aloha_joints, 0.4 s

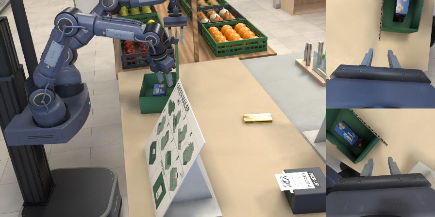R joints -21 36 -34 67 16 76 -57, 578 -206 186, 11 27 -96, 73 -67 -10, 41. L joints 5 47 13 41 -12 93 -87, 618 220 198, 0 -31 -95, -100 0 0, 40. Torso joints 406. Base. Camera 689 -1698 859, -8 88 -47, 100 4 -9
[0.085, 0.812, 0.229, 0.712, -0.202, 1.632, -1.512, 0.37, -0.370, 0.633, -0.601, 1.163, 0.284, 1.319, -1.000, 0.37, 0.406, 0.000, 0.000, 0.000]

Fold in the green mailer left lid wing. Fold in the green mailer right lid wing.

[0.085, 0.812, 0.228, 0.712, -0.202, 1.632, -1.512, 0.37, -0.189, 0.750, -0.440, 0.873, 0.264, 1.526, -1.502, 0.37, 0.406, 0.000, 0.000, 0.000]
